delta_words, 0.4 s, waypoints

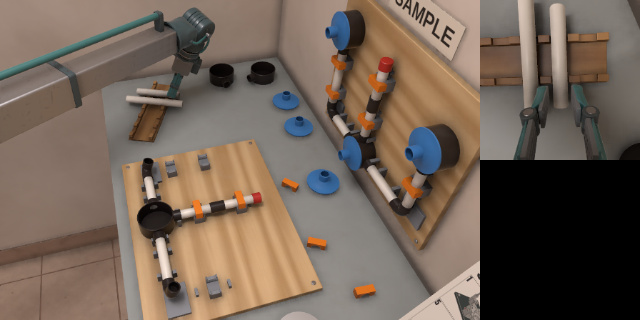R -189 766 1031, -37 93 5, 13 0 99, 28. Base. Camera 1662, 1 72 69, 100 -1 0

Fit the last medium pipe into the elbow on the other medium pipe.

R down 16 tipaway 0 B500500500
